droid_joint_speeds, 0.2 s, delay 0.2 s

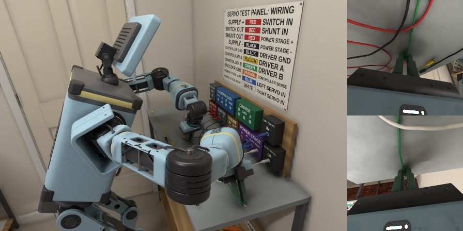R joints 136 71 -122 118 -107 95 -41, 423 -458 23, -2 -43 -90, 100 -4 0, 10. L joints 126 -6 -108 82 -78 97 -1, 442 -14 24, -4 41 -91, -100 -8 1, 11. Torso joints 405. Base. Camera 49 -897 594, 31 86 -41, 92 -37 -7

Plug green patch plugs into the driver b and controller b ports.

[0.47, 0.19, 0.01, 0.43, 0.29, 0.41, 0.12, 1.00, 0.42, -0.04, 0.11, 0.20, 0.41, 0.10, 0.11, 1.00, 0.000, 0.000, 0.000, 0.00]
